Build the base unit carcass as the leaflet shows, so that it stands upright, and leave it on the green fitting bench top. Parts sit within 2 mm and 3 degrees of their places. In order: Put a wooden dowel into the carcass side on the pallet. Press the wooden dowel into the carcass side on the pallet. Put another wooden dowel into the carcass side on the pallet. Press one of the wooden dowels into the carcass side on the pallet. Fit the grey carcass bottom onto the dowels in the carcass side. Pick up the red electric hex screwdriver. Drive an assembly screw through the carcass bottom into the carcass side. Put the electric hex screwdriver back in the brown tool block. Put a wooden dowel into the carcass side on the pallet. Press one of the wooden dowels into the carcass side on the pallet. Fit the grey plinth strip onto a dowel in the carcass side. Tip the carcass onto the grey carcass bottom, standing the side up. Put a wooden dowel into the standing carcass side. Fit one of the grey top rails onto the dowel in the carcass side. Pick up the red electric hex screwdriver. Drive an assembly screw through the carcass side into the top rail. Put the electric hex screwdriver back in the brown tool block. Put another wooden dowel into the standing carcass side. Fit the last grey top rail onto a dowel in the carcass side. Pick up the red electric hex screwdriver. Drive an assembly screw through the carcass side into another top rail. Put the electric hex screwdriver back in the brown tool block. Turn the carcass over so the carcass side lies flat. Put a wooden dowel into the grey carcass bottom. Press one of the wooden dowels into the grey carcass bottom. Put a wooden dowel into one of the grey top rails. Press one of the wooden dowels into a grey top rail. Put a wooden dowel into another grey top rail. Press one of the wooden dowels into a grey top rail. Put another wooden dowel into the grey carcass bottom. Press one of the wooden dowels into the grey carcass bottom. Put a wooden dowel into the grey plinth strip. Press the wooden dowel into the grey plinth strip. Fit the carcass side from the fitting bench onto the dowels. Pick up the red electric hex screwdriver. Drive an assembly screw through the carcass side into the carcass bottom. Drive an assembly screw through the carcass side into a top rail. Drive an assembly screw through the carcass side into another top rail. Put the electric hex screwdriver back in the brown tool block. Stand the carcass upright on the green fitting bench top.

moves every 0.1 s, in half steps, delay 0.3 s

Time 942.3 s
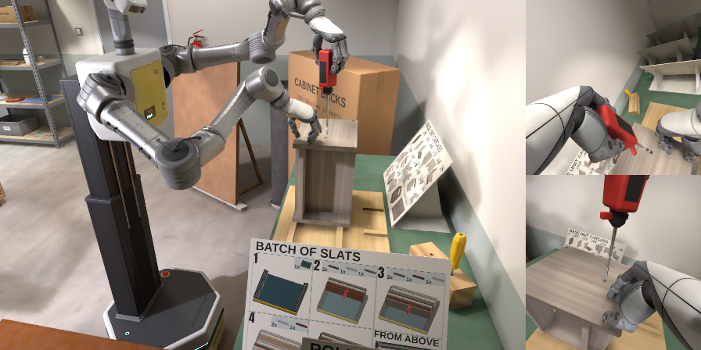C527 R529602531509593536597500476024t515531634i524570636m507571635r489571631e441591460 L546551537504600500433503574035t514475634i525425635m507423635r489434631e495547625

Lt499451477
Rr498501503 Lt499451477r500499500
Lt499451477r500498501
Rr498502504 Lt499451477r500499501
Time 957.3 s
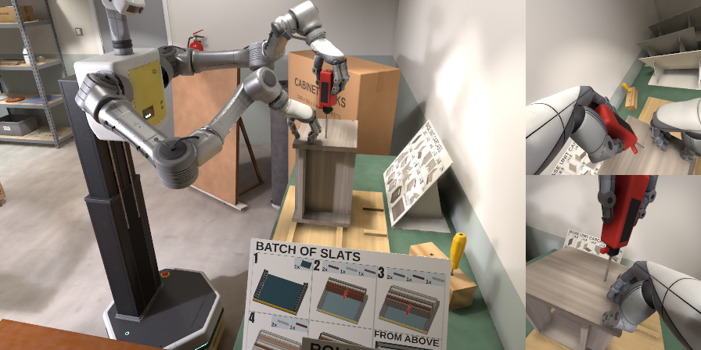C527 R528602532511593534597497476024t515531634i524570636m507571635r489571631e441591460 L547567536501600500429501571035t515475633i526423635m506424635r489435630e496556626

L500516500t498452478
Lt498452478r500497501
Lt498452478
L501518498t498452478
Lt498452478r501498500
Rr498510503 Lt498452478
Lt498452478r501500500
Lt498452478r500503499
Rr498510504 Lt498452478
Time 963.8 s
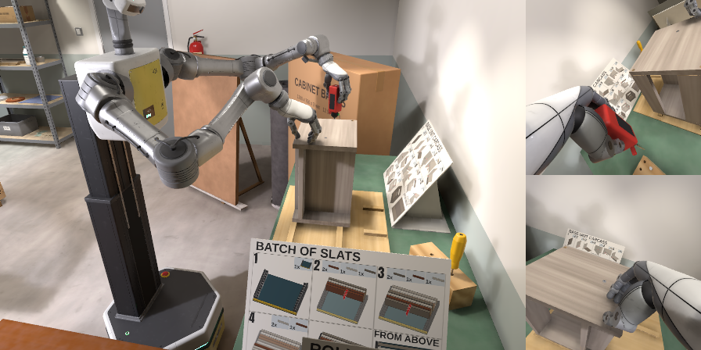C527 R529602532511593534597497476024t515531634i524570636m507571635r488571631e441591460 L572606630502600498431503572035t514475634i524424635m508423636r488432631e480582688

L503524510t502449476
L501508503t501450476
L501498498t501450476
Rr498514504 Lt501450476
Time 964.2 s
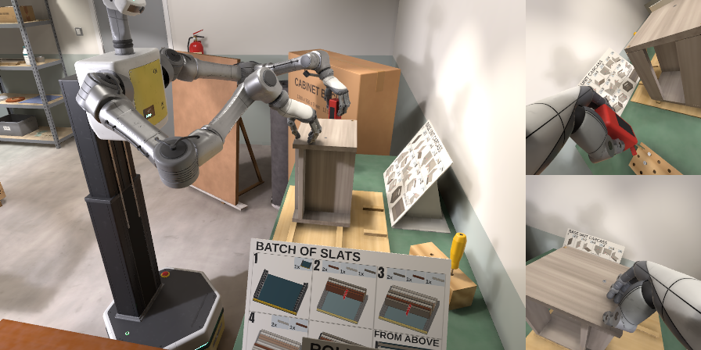C527 R529602532511594534597497476024t515531634i524570636m507571635r488571631e441591460 L573619637502600498432503573035t514475634i524424635m508423636r489434630e478587690

Lt501450476
Lt501450476
Rr499513504 Lt501450476r499500500
L500496494t501450476
Lt501450476
L500496494t501450476r500499500
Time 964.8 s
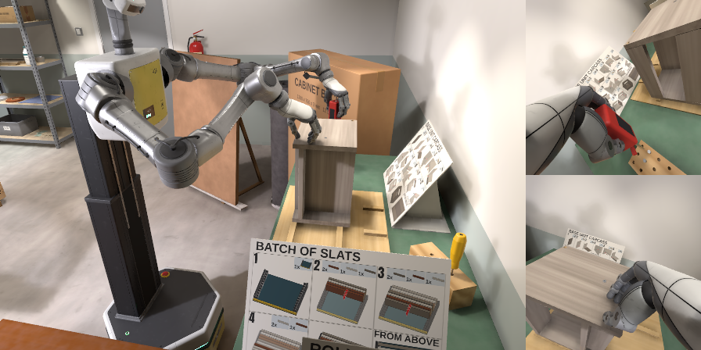C527 R529602532511593534597497476024t515531634i524570636m507571635r489571631e441591460 L574619638502600498432503573035t514475634i524425635m508423636r489434631e478587690

Lt501450476
Rr498514505 Lt500450476
L499500497t500450476r500502499
L499514497t500450476
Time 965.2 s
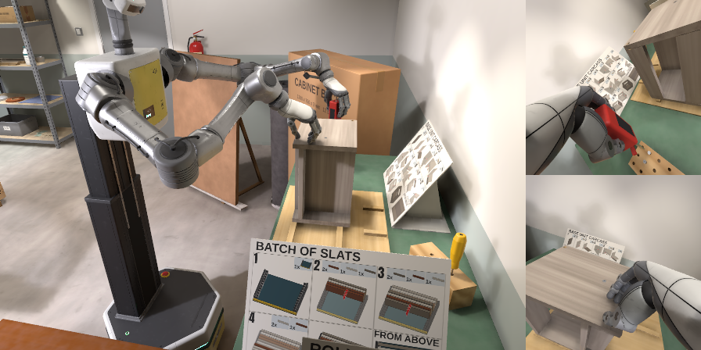C527 R529602531511593534597497476024t515531634i524570636m507571635r489571631e441591460 L574619637502600498432503573035t514475634i524425635m508423636r488433631e478587690

L501530498t500450476r500503499
Rr497513504 L501536498t500450476
L501532498t500450476r500501500
L501524498t500450476r500498501
L500518496t500450476r500497501
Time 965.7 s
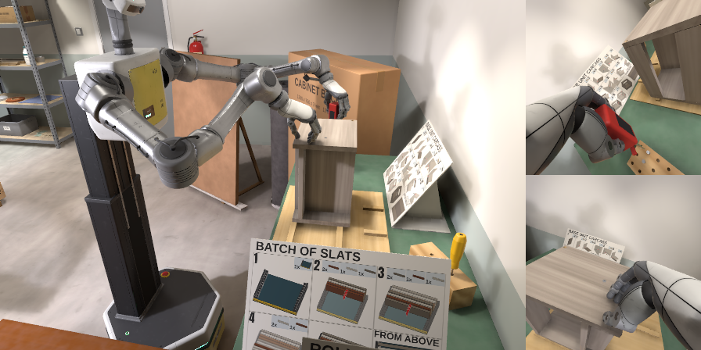C527 R529602531511593534597497476024t515531634i524570636m507571635r489572631e441591460 L574624637502600498432503573035t514475634i524425635m508423636r488435630e477589689

L500510496t499450476r500497501
L499502497t499450476r500499500
Lt499450476r500502500
Lt499450476
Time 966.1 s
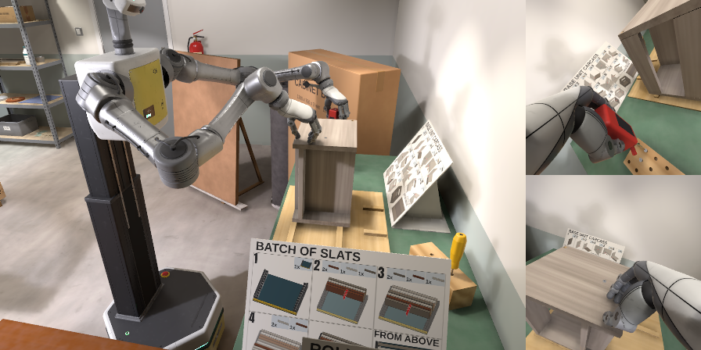C527 R529602532511593534597497476024t515531634i524570636m507571635r488571631e441591460 L574629637502600498432503573035t514475634i524425635m508423636r488434630e477592689

Lt499450476
L501500498t499450476r500496501
Rr498514505 L503504499t499450476
L503508499t499450476
L501508496t498450476r500502499
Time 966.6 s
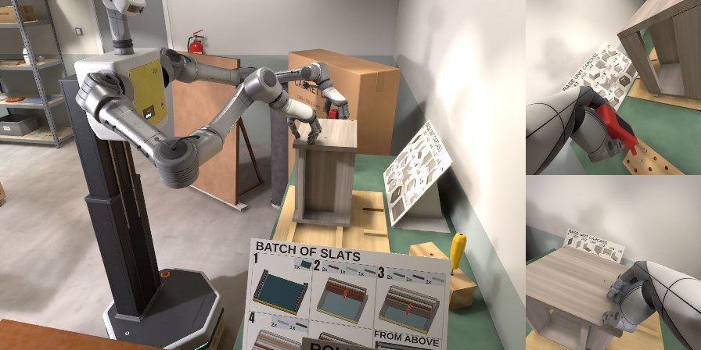C527 R529602532511593534597497476024t515531634i524570636m507571635r488571631e441591460 L574629637502600498432503573035t514475634i524425635m508423636r488435631e477592689

L501506496t498450476r500505498
L501502498t498450476
Lt498450476
L499498497t498450476r500499501
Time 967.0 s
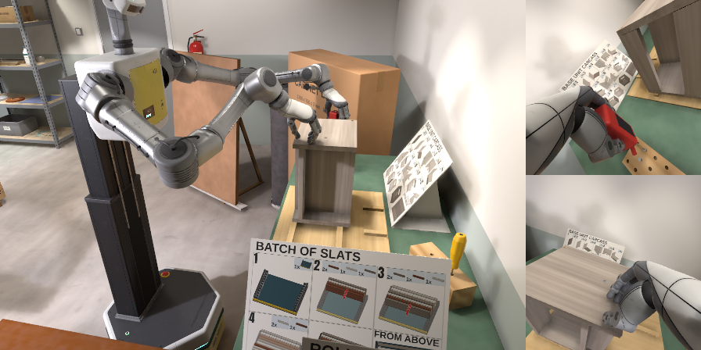C527 R529602532511593534597497476024t515531634i524570636m507571635r489571631e441591460 L574631637502600498432503573035t514475634i524425635m508423636r488432631e477593688

Lt498450476
Lt498450476r500498501
Rr498514504 Lt498450476r500496501
L501500498t497450476
Lt497450476r500499500
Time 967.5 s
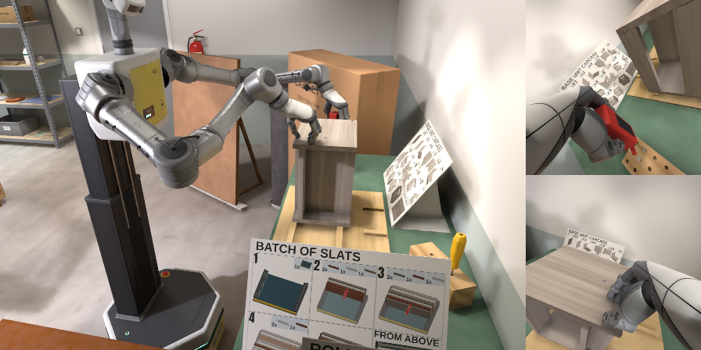C527 R529602532511593534597497476024t515531634i524570636m507571635r489571631e441591460 L574632637502600498432503573035t514475634i524425635m508423636r488434631e477593688

L501502498t497450476r501504499
Lt497450476r501505498
L500502496t497450476m499517494r500503499
L500504496t497450476r500498501
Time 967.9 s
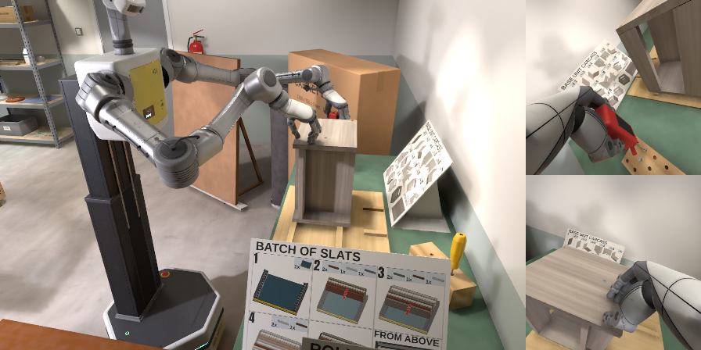C527 R529602532511593534597497476024t515531634i524570636m507571635r489571631e441591460 L574632637502600498432503573035t514475634i524425635m508423636r488432631e477593688

L501506498t497450476r500498501
L501508498t497450476r500498501
Lt497450476r500498500
Rr498513504 L501510498t497450476
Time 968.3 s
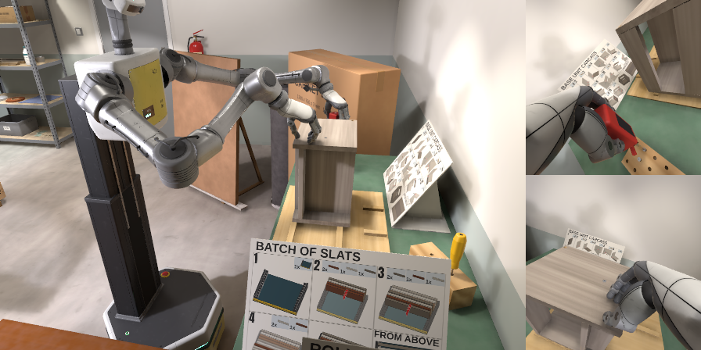C527 R528602532511593534597497476024t515531634i524570636m507571635r489572631e441591460 L574632637502600498432503573035t514475633i524424635m508423636r489433631e477593688

Rr498512504 Lt497450476r500500499
Lt497450476r500505499
Lt497450476r500506498
Lt497450476r500504499
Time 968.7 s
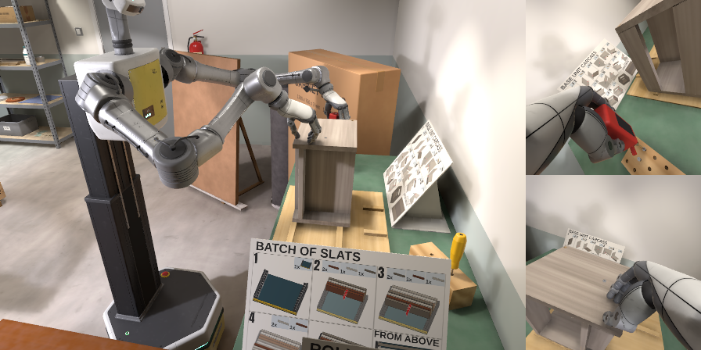C527 R528602532511593534597497476024t515531634i524570636m507571635r489572631e441591460 L574633637502600498432503573035t514475633i524424635m508423636r489432631e477593688

L501504498500502500500t497450476m499518493r500494502
L501502498t497450476r500492503
L501500498t497450476r500494502
L501498498t497450476m499517494r500502499
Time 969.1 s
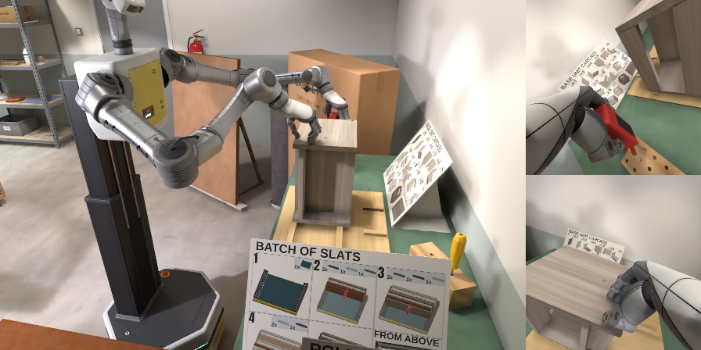C527 R528602532511593534597497476024t515531634i524570636m507571635r489572631e441591460 L574633637502600498432503574035t514475633i524424635m508423636r489436630e477593688

Lt497450476r500505498
Lt497450476i498531488r500506498
L499498497t497450476r500503499
Lt497450476r500499500
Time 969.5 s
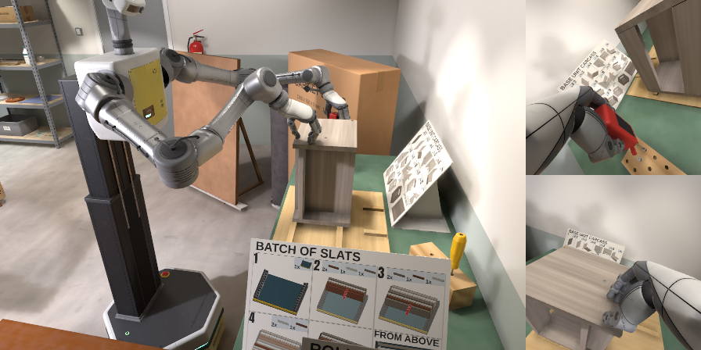C527 R529602532511593534597497476024t515531634i524570636m507571635r489571631e441591460 L574633637502600498433503574035t514475633i524424635m509423636r489432631e477593688

Lt497450476i495529489r500496501
L501496498t497450476r500497501
Rr498512505 Lt497450476r500502499
L501494498t497450476r500505499
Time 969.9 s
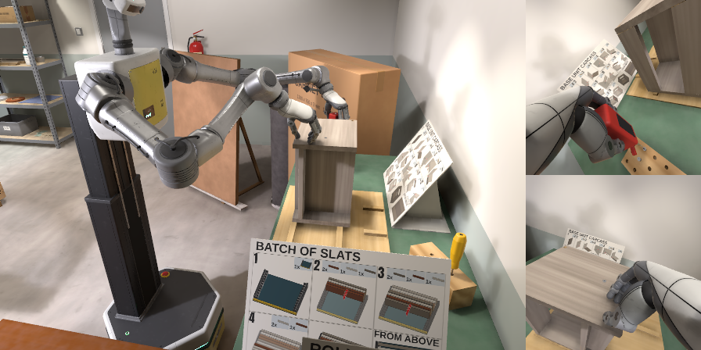C527 R529602532511593534597497476024t515531634i524570636m507571635r489571631e441591460 L574633637502600498433503574035t514475633i528425635m510423636r489434630e477593688

L501492498t497450476r500504499
L499490497t497450476r500499500
L500488496t497450476r500494502
L500486496t497450477
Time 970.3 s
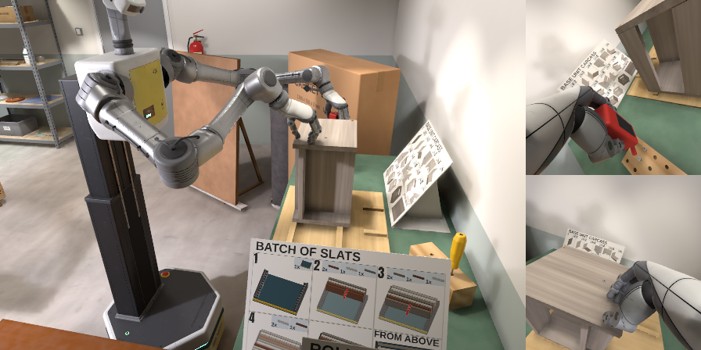C527 R529602532511593534597497476024t515531634i524570636m507571635r489571631e441591460 L574632638502600498433503574035t514475633i528425635m510423636r489436630e477593688

L499486497t497450477r500501500
Rr498513504 L501486498t497450476
L501484498t497450476r500503499
Lt497450476r500498500
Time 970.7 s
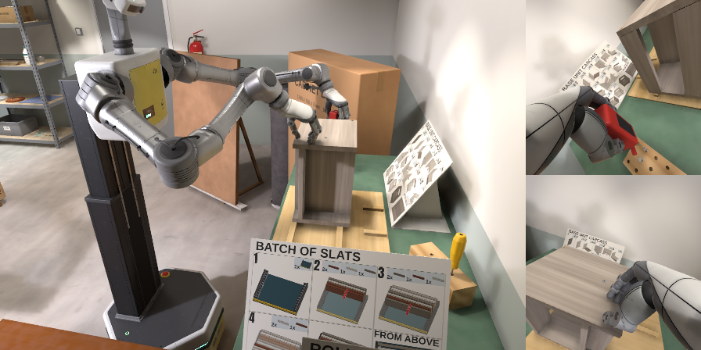C527 R529602531511593534597497476024t515531634i524570636m507571635r489571631e441591460 L574630637502600498433503574035t514475634i528425635m510423636r489432631e477592689

Lt497450476r500497501
L500498496t497450476r500499500
Lt497450476r500504499
Rr498513504 L500494496t497450476r500504499
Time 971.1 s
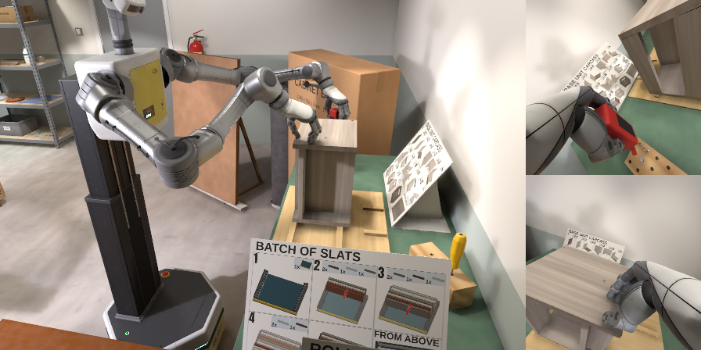C527 R529602532511593534597497476024t515531634i524570636m507571635r489571631e441591460 L574628638502600498433503574035t514475633i528425635m510423636r489433631e477591689

L499478497t497450476i495530488r500502500
L499456497t497450476r500495501
L497444492t498450476
L492442486t498450476i493529489e507470503
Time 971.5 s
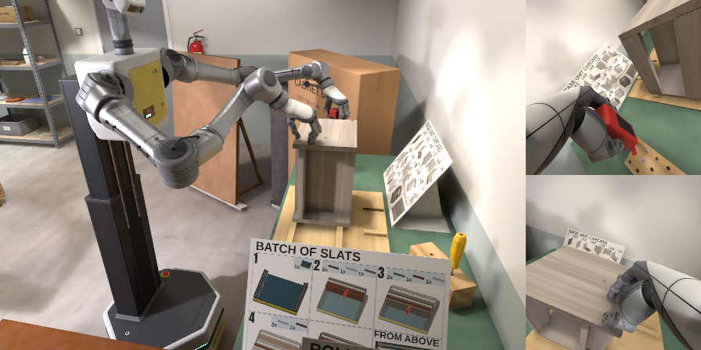C527 R529602532511593534597497476024t515531634i524570636m507571635r489571631e441591460 L574627637502600498433503574035t514475633i528425635m510423636r489436630e477590689

L480436473t498450476r500506498
L470428456t498450476
L463422447t498450477i492529489
Rr498514504 L460418444t499450477r500497501
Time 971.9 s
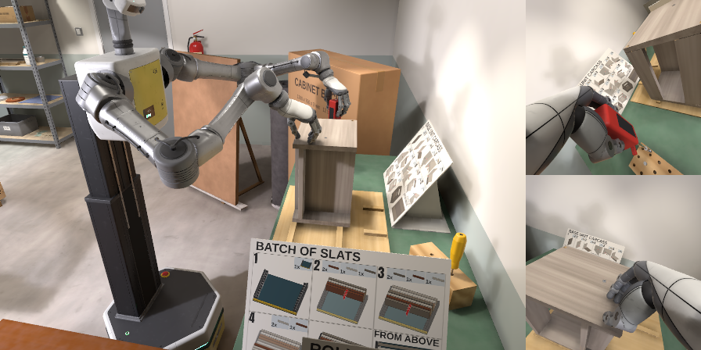C527 R529602532511594534597497476024t515531634i524570636m507571635r489571631e441591460 L572614634503600498433503574035t514475633i530426635m511423636r489432630e478585690

L460418442t499450476r500494502
L460418442t498450476i496531487
Rr498513504 L460418442t498451476m498518493r500501500
L460418444t498450477i496531488r500505499
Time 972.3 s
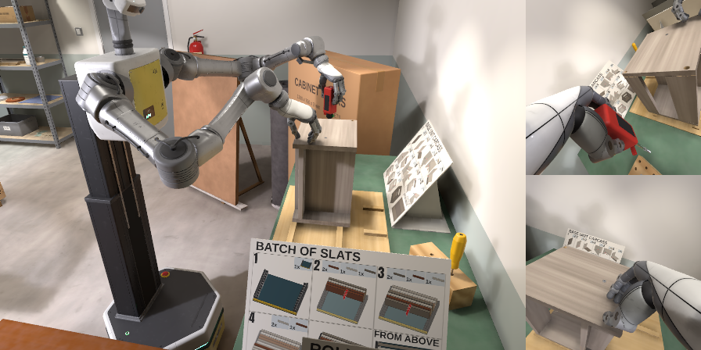C527 R529602532511593534597497476024t515531634i524570636m507571635r489572631e441591460 L564597623503600498433503574035t514475633i525424636m509423636r489434630e480579690

L458418441t499450476
L460420442499500502500t499450476r500498501
L460418442t499450476r500494501
L460418442t499450476
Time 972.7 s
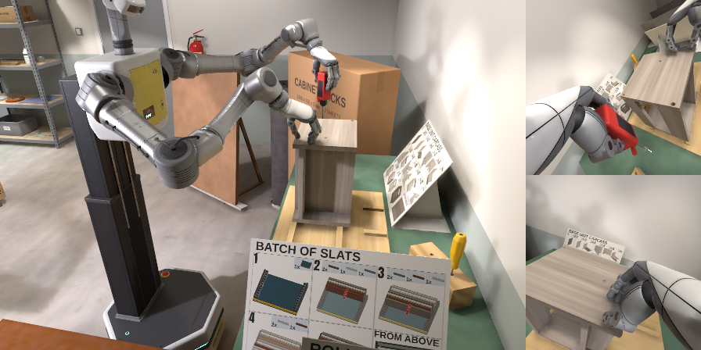C527 R529602532511593534597497476024t515531634i524570636m507571635r489572631e441591460 L554579611503600498433503574035t514475634i528425635m510423636r489436630e483571686

L460418444t499450476r500499500
L460420444t499450476r500507498
L462422444t499450476r500507498
L465428448t499450476r500503499
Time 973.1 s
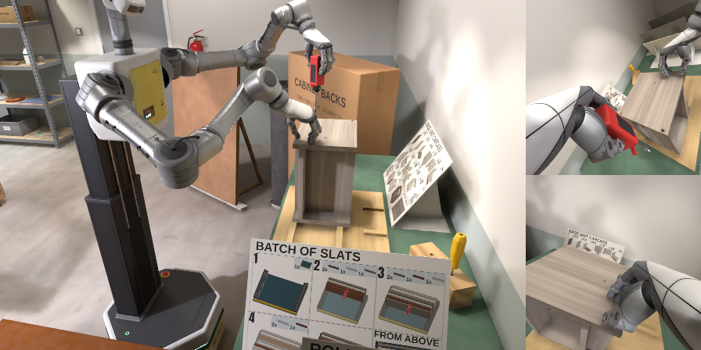C527 R529602532511593534597497476024t515531634i524570636m507571635r489572631e441591460 L545561599502600498432503574035t514475633i528425635m510423636r489431631e488561678

L472456457t500450477r500494502
L479490471t500450477
L489516483t500450477r500497501
Rr498513505 L498528493t500450477r500503499
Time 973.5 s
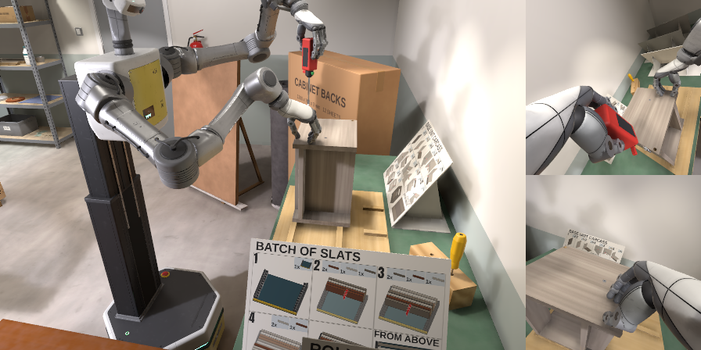C527 R529602531511593534597497476024t515531634i524570636m507571635r489572631e441591460 L538547588502600498432503574035t514475633i528425635m510423636r489435630e491552670

L501522498t500450477r500505498
Lt500450477r500503499
Lt500450477i494531488r500499500
Lt500450477r500498501
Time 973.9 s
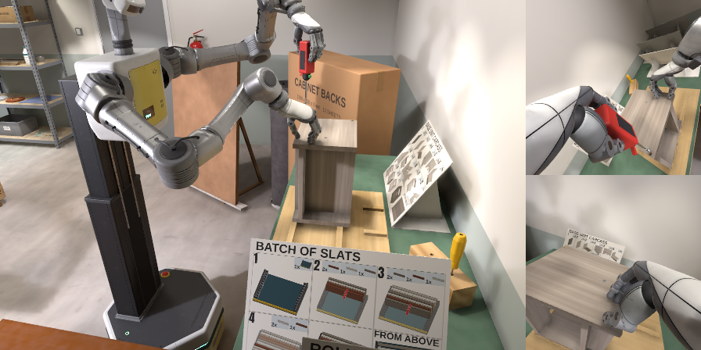C527 R529602531511593534597497476024t515531634i524570636m507571635r489571631e441591460 L536552586502600498433503574035t514475634i528425635m510423636r489434630e491555670

Rr497513504 Lt500450477
Lt501450477r500501500
Lt501450477r500501500
L502500501t501450476r500499500
Lt501450476r500497501
L501498498t501450476
Lt501450476r500501500
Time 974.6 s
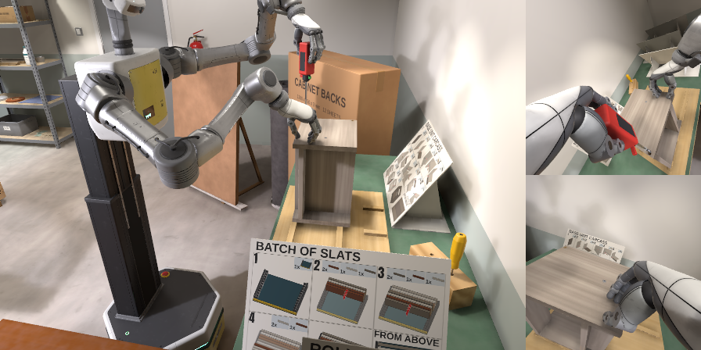C527 R529602532511593534597497476024t515531634i524570636m507571635r489571631e441591460 L536552586502600498433503574035t514475634i528425635m510423636r489434630e491555670

Lt501450477i494531487
L503500499t501450477
L504500500t501450477r500498500
L506502500t501450476
L504504500t502450476r500499500
L503504499t502450477r500505499
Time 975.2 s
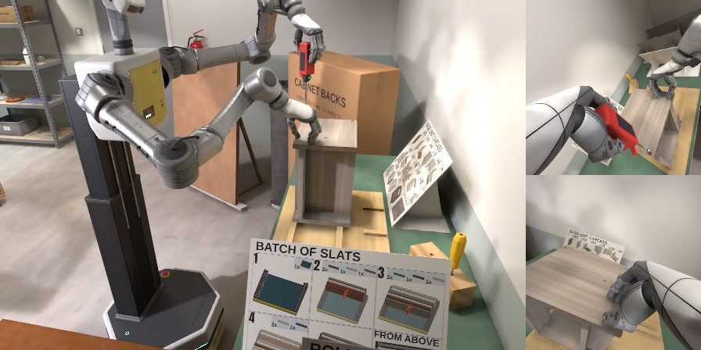C527 R529602532511593534597497476024t515531634i524570636m507571635r489571631e441591460 L536552586502600498433503574035t514475634i528425635m510423636r489434631e491556670

L501504498t502450477i494532487r500506498
L501504498t502450477r500502499
L501502498t502450476r500495501
L501502498t503449476i486528488m496518493
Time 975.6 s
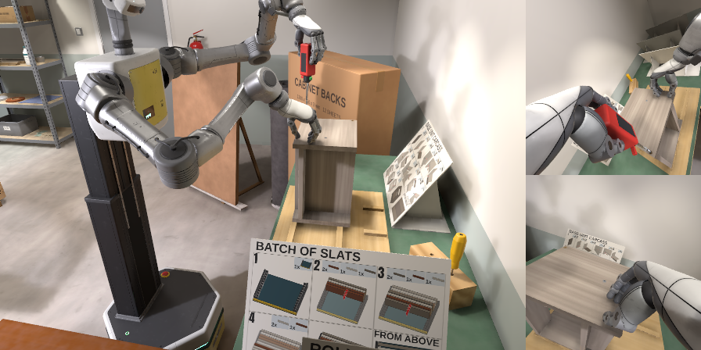C527 R529602532511593534597497476024t515531634i524570636m507571635r489571631e441591460 L537553587502600498433503574035t514475634i528425635m510423636r489434630e491556671

Lt503449476i485528488r500500501
Lt503449476r500506498
Lt503450476r500505498
Lt503449476m499517494r500497501
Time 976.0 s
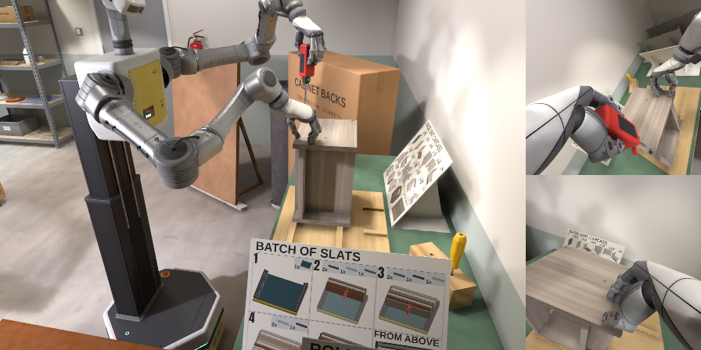C527 R529602532511593534597497476024t515531634i524570636m507571635r489572631e441591460 L537554587502600498433503574035t514475634i528426635m510423636r489432631e491557671

L501500498t503449476r500497501
Rr498512504 L501498498t503449476r500499500
L503496499t503449476
L503494499t502449476r500501500
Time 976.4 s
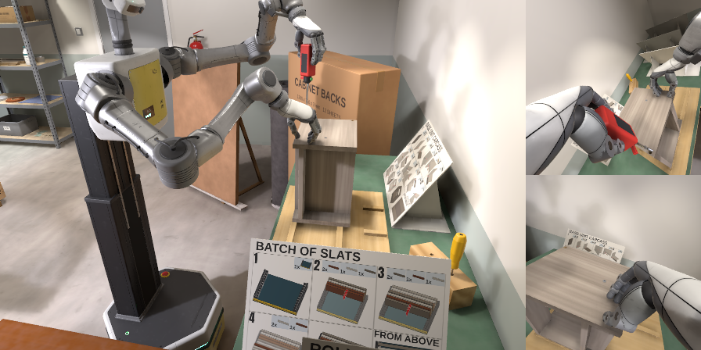C527 R529602532511593534597497476024t515531634i524570636m507571635r489572631e441591460 L537554587502600498433503574035t514476634i521425635m508424635r488433631e491557671

L499492497t502449476r501502500
Lt502449476
Lt502449476r500498501
Lt501449476r500496501
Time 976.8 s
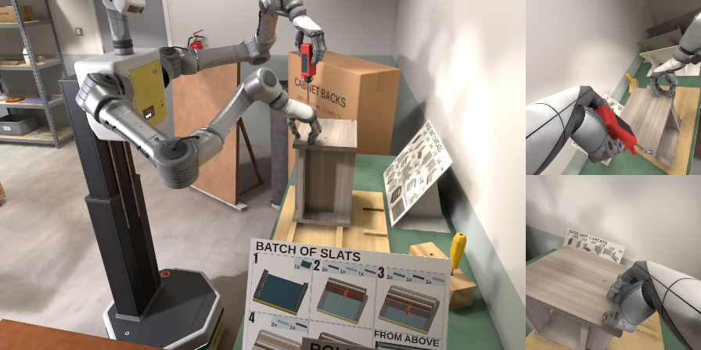C527 R529602532511593534597497476024t515531634i524570636m507571635r489571631e441591460 L537553587502600498433503574035t514476634i521424635m507424635r488434630e491556671

Lt501449476
L502500490t501449476r500498500
L503502475t501450476r500501500
L502508467t501450476r500502500
